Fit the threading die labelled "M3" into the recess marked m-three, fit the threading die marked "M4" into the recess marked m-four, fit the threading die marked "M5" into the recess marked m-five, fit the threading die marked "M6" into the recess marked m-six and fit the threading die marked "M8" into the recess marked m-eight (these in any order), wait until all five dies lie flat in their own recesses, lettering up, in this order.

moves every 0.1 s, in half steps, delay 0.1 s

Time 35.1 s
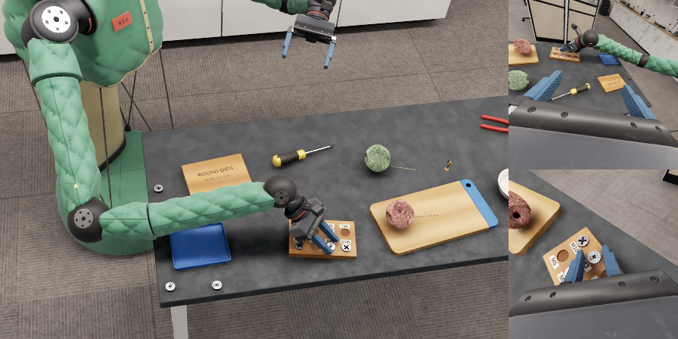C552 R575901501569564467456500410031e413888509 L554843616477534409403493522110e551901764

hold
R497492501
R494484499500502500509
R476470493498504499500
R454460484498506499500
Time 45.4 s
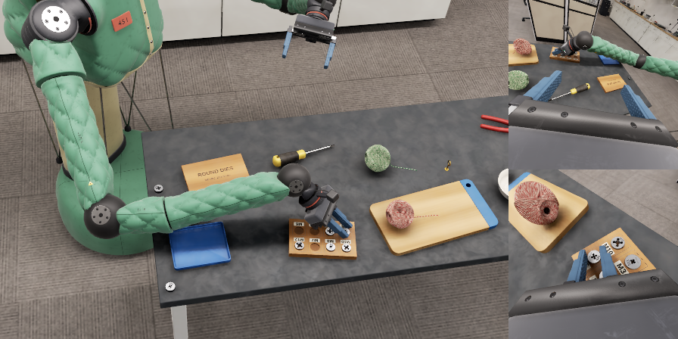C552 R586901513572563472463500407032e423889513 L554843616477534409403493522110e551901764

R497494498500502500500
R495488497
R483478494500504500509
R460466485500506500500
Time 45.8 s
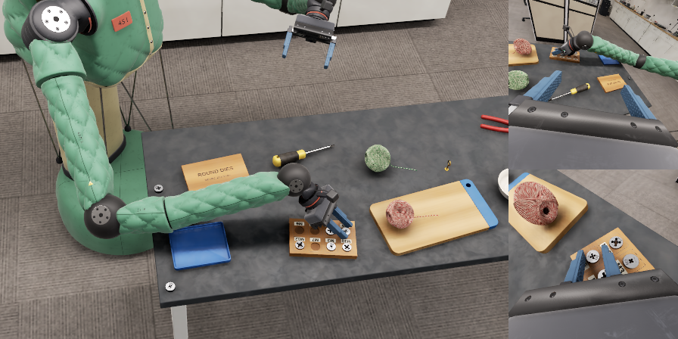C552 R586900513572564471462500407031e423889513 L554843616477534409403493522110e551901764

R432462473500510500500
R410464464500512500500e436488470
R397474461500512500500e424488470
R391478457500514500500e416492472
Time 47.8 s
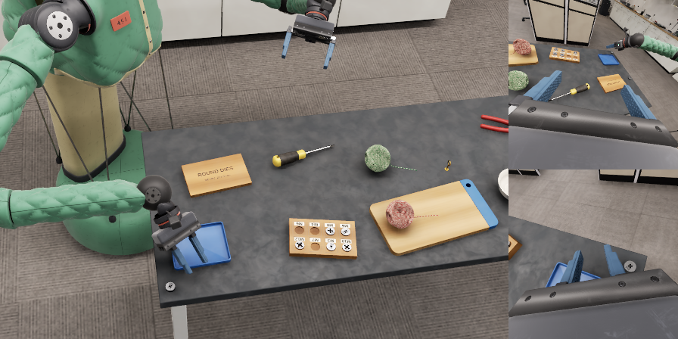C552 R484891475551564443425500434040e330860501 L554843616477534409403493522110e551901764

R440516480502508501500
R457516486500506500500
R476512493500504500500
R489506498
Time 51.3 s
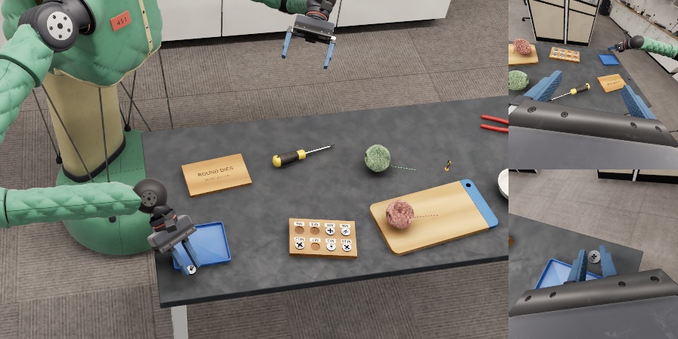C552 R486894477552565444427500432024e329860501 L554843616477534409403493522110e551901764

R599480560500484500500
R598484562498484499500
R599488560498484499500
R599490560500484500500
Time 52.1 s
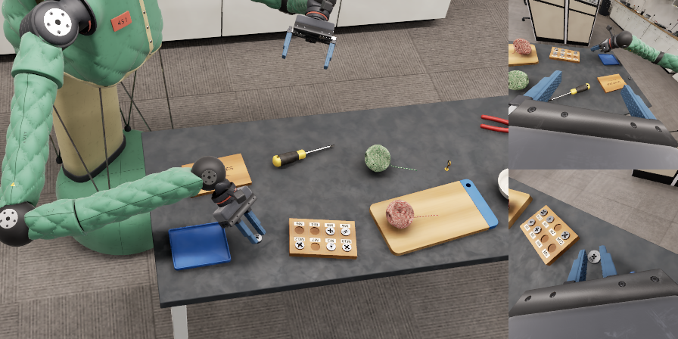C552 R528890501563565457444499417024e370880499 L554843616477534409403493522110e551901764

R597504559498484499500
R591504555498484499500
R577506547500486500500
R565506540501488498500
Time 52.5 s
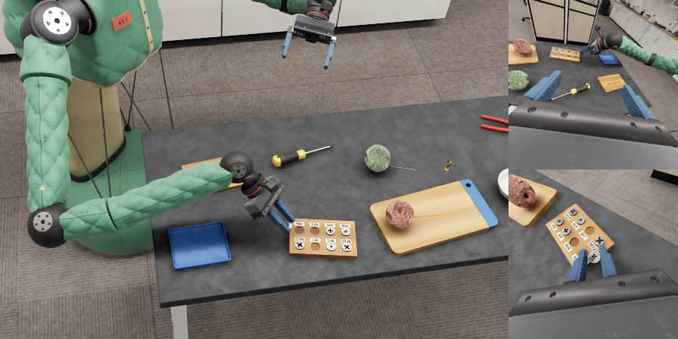C552 R548892512567565464453499411024e389885502 L554843616477534409403493522110e551901764

R544508527
R530510520500494500500
R514506511
R504502505
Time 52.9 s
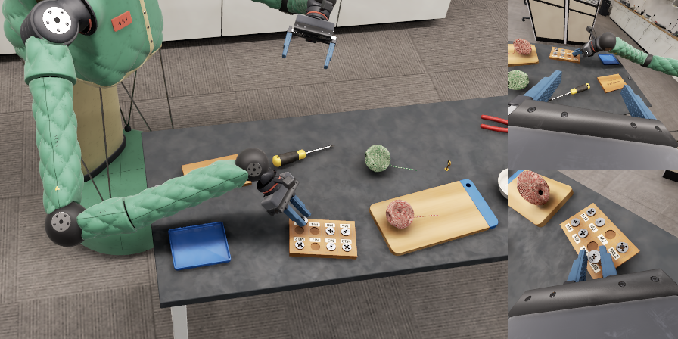C552 R557894517569565468458500409024e399888505 L554843616477534409403493522110e551901764

R499500502
hold
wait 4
R495496497
R493498496
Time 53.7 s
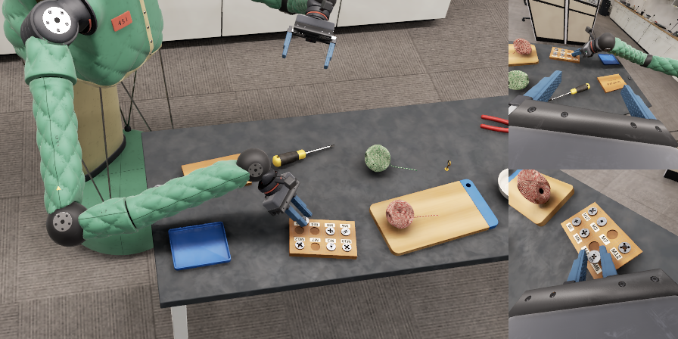C552 R558895517569565468459500409024e400889506 L554843616477534409403493522110e551901764

hold
hold
hold
R508500498505500508500
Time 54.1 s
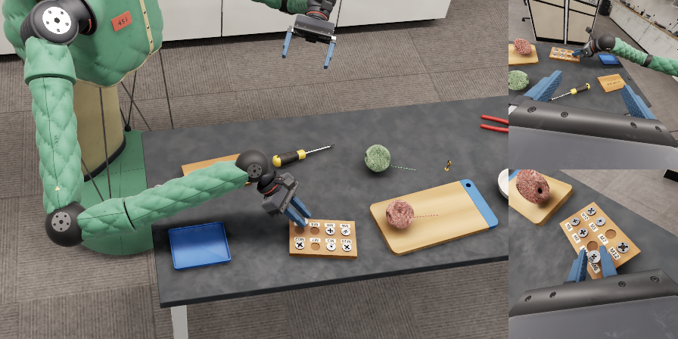C552 R557895517569565468459500409024e399889505 L554843616477534409403493522110e551901764

R516502496508500517500
R526506492510500522500
R528510489510500522500
R523514488507500519500
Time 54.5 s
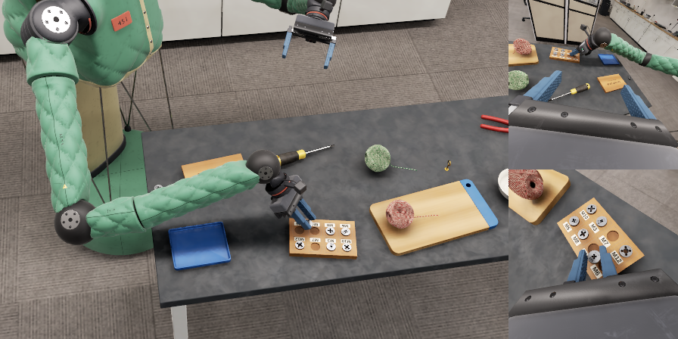C552 R561897515561574472459500409024e406886506 L554843616477534409403493522110e551901764

R517514492504500512500
R509512494
R504508498
R503504499
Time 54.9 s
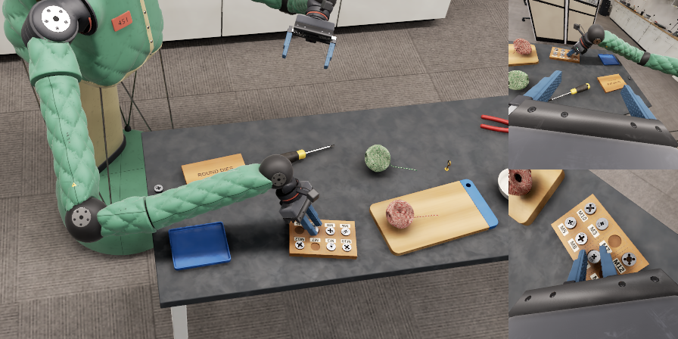C552 R565900513555579474458500409024e412885507 L554843616477534409403493522110e551901764

R504502498499500497500
R504502498495500490500
R499502497491500480500
R495500501490500475500
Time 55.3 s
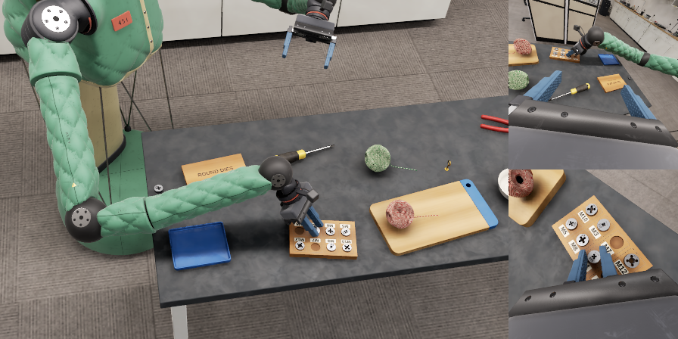C552 R566901513559576472459499409024e412886507 L554843616477534409403493522110e551901764

R492500502491500476500e471520501
R495498501495500485500
R496498500
hold
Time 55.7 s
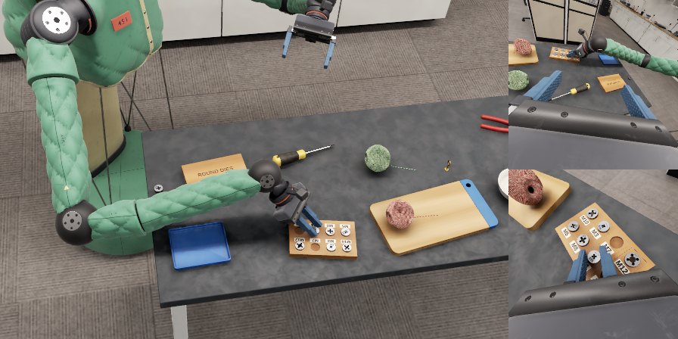C552 R565901514569566469459500409024e406889507 L554843616477534409403493522110e551901764

R497500501500500500500
R497500501500500500514
R497500501500500500507
hold
hold
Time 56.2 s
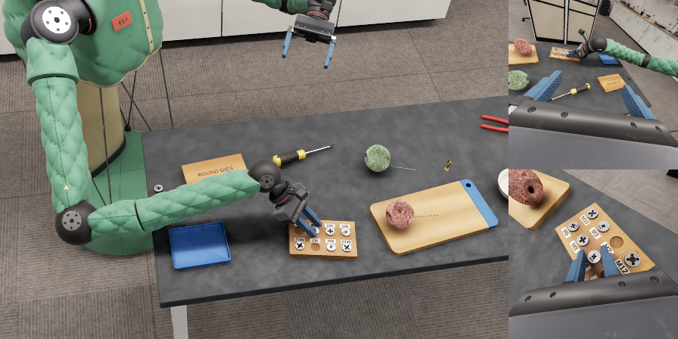C552 R565901513569566469459500409036e405889507 L554843616477534409403493522110e551901764

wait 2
R499496502
R497492501
R492486502500498500509
R474472508500492500500
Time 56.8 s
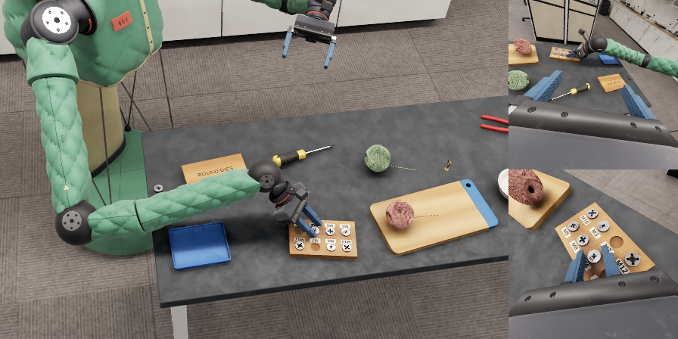C552 R565901514569566469459500409031e405889507 L554843616477534409403493522110e551901764

R451464515499488502500
R425462520499484502500
R409468527501482503500
R398474529501480503500
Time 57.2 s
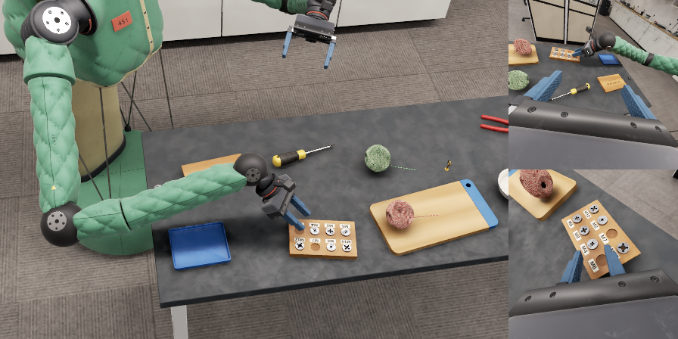C552 R554894517571566475467499406040e397886504 L554843616477534409403493522110e551901764

R397480531501480503500
R395486530501480503500
R397488531501480503500e404464484
R394490532501478503500e401456486
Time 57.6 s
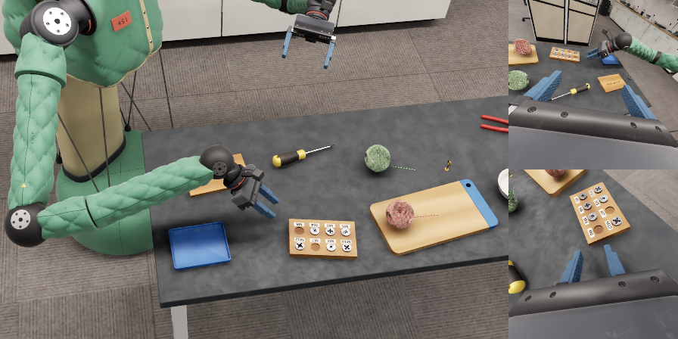C552 R533891523572567484480499402040e377881499 L554843616477534409403493522110e551901764

R393490533501478503500e400454491
R396492533502480504500e403454495
R393496533501480505500
R396496533500478504500
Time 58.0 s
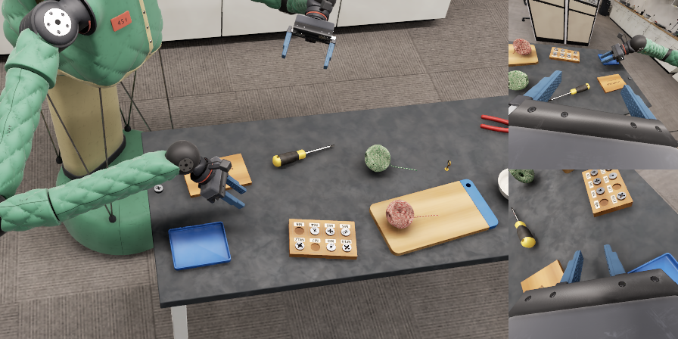C552 R512889530572569495494499400040e355871497 L554843616477534409403493522110e551901764

R393498533501478503500
R393500533501478503500
R394502532501480503500
R396504533501480503500
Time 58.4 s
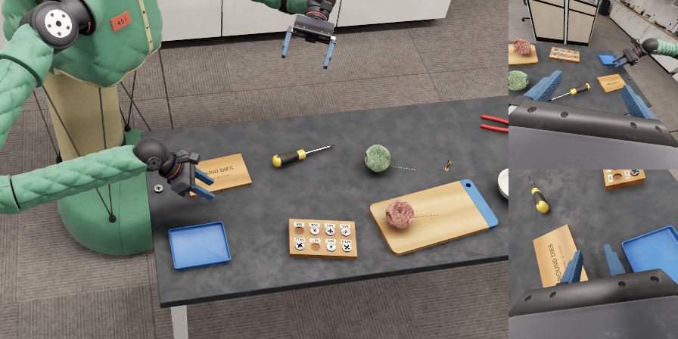C552 R490890537571571506509499400040e333857499 L554843616477534409403493522110e551901764

R399506532501480503500
R399508532500480504500
R404510531501480503500
R416512526501482503500
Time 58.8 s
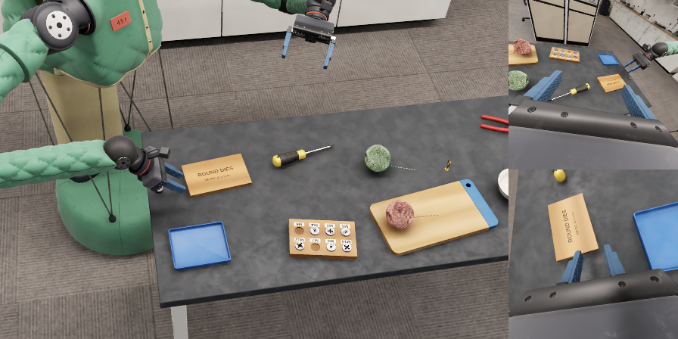C552 R470891543568572515523499403040e313839505 L554843616477534409403493522110e551901764

R431516521501486503500
R453516516501490503500
R468516511501492503500
R484510507 L501498503
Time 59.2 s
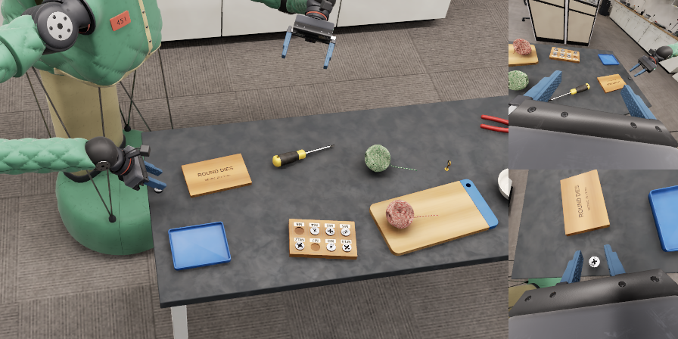C552 R458894547565573521531499405040e302824511 L554843616477534409403493522110e551901764

R493504503500498500500
hold
hold
hold
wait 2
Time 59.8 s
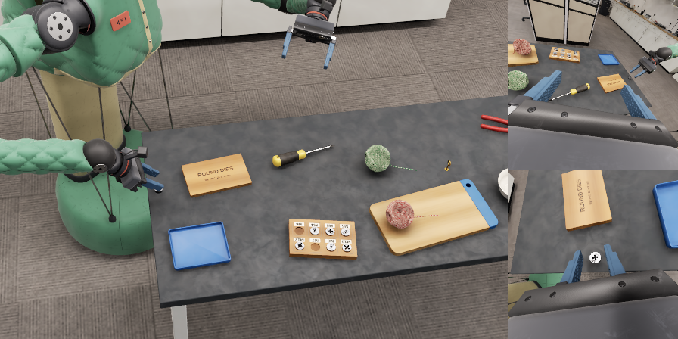C552 R456896547565573522533500406040e301822512 L554843616477534409403493522110e551901764

R503498507
hold
hold
hold
R501506505500500500497
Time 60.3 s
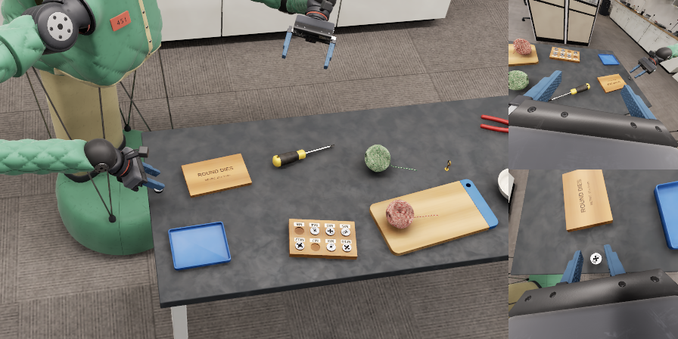C552 R456896548565573522533500406040e301823511 L554843616477534409403493522110e551901764

R503516507
R504528505
R502534504
R502526504
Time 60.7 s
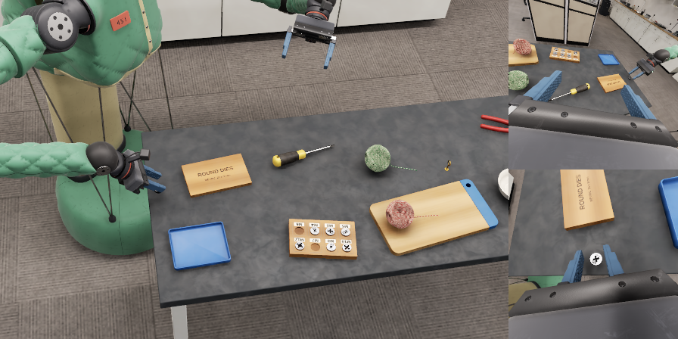C552 R457901548565573523533500406037e303825510 L554843616477534409403493522110e551901764

R501512503
R499502502
hold
hold
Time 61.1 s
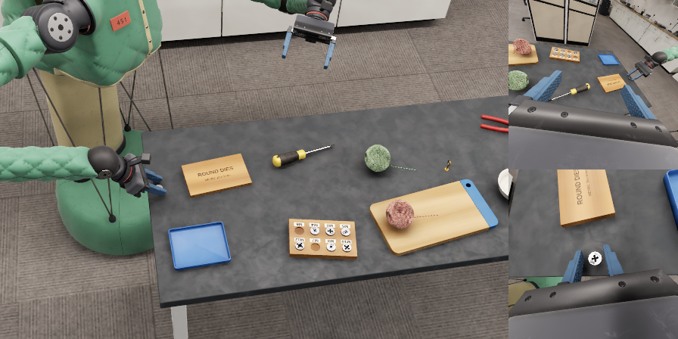C552 R457904548565573523533500406037e304828510 L554843616477534409403493522110e551901764

R498498503500500500463
hold
hold
R501496503
hold
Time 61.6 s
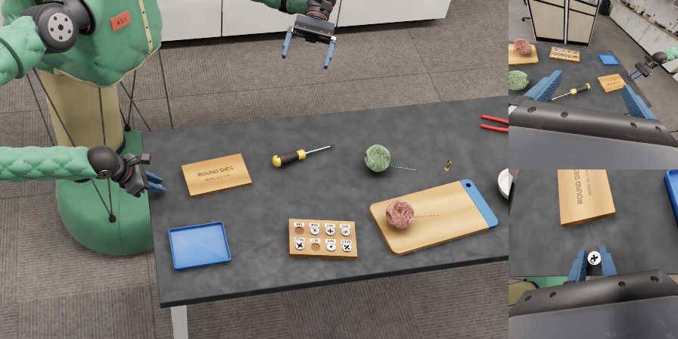C552 R457904549564573523533500406024e304827510 L554843616477534409403493522110e551901764

hold
R499494502
R499488502498502499500
R511476497498506499500
R531462491500512500500
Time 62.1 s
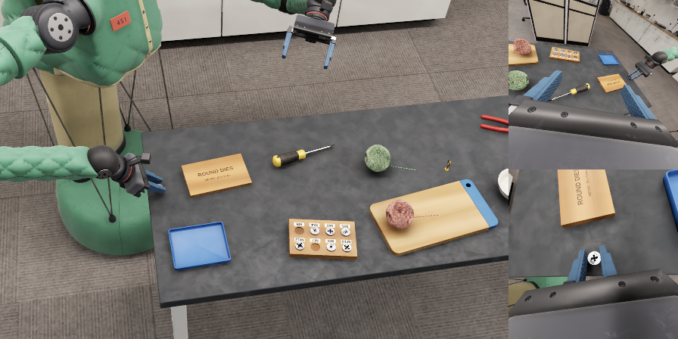C552 R457904549565573523533500406024e303827510 L554843616477534409403493522110e551901764

R557454483500518500500
R583456475500522500500
R598464470500524500500e591602462
R604472467500526500500
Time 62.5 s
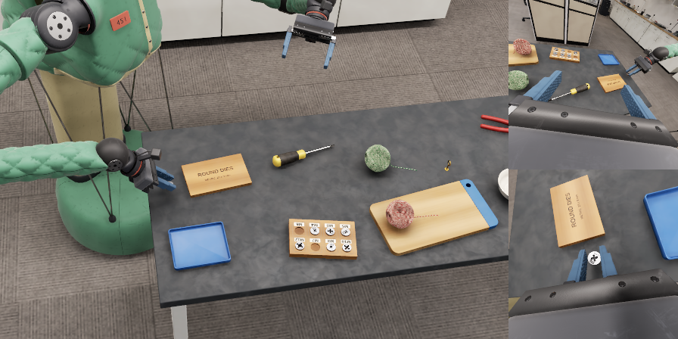C552 R468896545567573515522500402024e310836506 L554843616477534409403493522110e551901764

R606478468498526499500
R606482468498526499500
R606486468498526499500
R604490467498526499500
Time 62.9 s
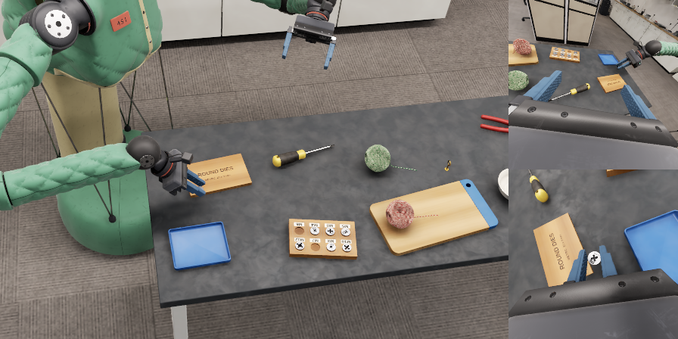C552 R489892537568573503504500400024e331856499 L554843616477535409403493522110e551901764

R607492467498528499500e627574491
R605494466498526499500e629560496
R607496467498526499500e630556502
R606500468500526500500e629552508
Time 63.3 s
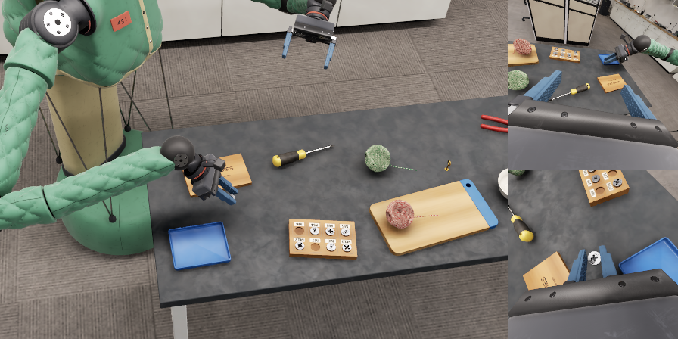C552 R511890530568573491486500401024e355870497 L554843616477534409403493522110e551901764

R604500467500526500500
R599504469498524499500
R589506472498522499500
R573510476498520499500
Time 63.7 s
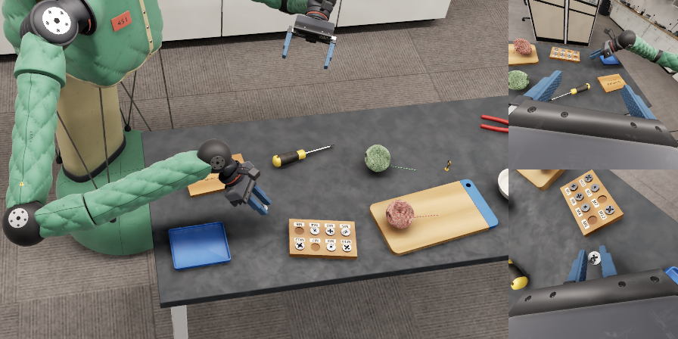C552 R533891522565573479469501405024e379879499 L554843616477534409403493522110e551901764

R556510480498516499500
R541510487498512499500
R524508491
R509506496500504500500
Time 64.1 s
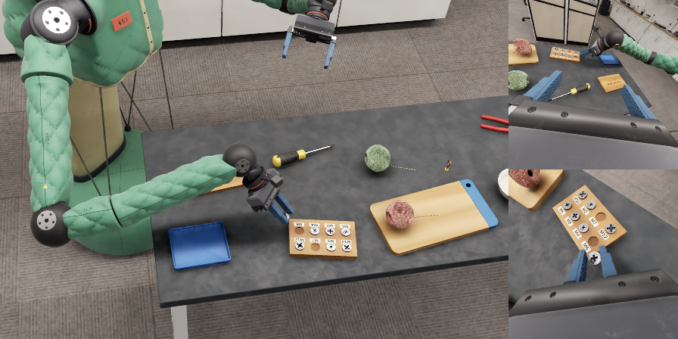C552 R545893518562573472459500409024e393883502 L554843616477534409403493522110e551901764

hold
hold
R497498501
hold
hold
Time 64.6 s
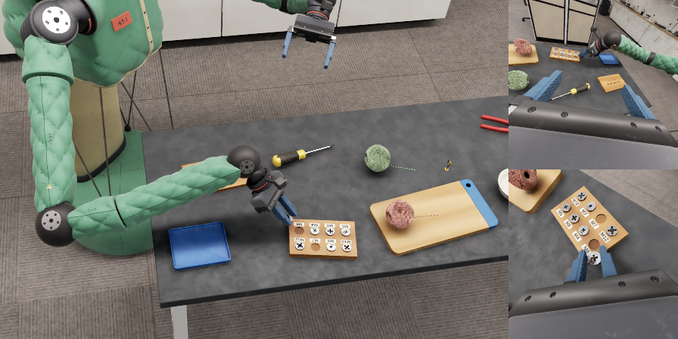C552 R547895517561573470456500410024e395884502 L554843616477534409403493522110e551901764

hold
hold
R496496500
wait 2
R498498499
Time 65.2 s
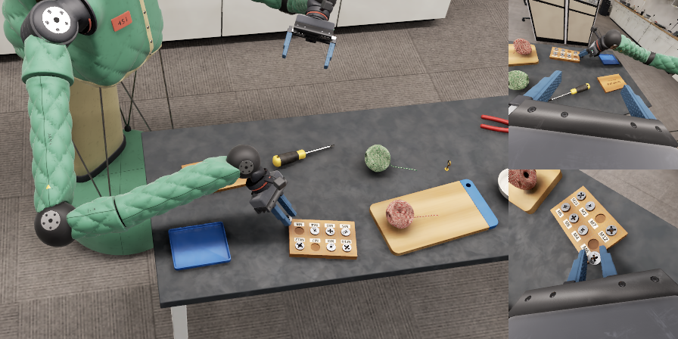C552 R547895517561573470456500410024e394884502 L554843616477534409403493522110e551901764

hold
R500498500499500502500
R509502496504500509500
R520506491508500517500
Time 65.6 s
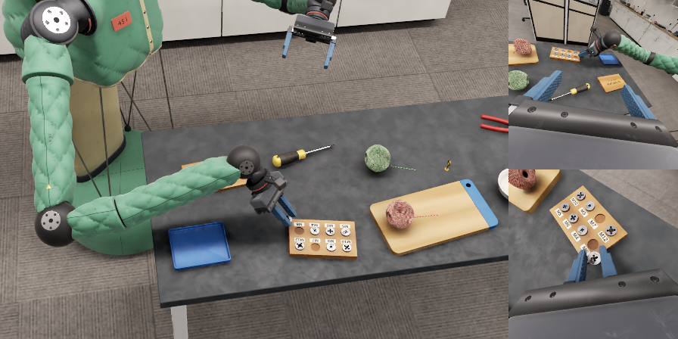C552 R547895517561573470456500410024e395884502 L554843616477534409403493522110e551901764

R527512486511500521500
R527514486510500522500
R524516491508500517500
R517512492505500510500
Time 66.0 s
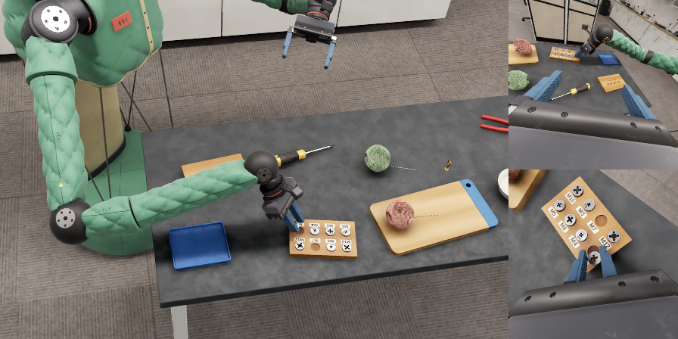C552 R553898514549584476456500410024e404882503 L554843616477534409403493522110e551901764

R508512495501500505500
R505506496
R504504498
R504500498499500497500
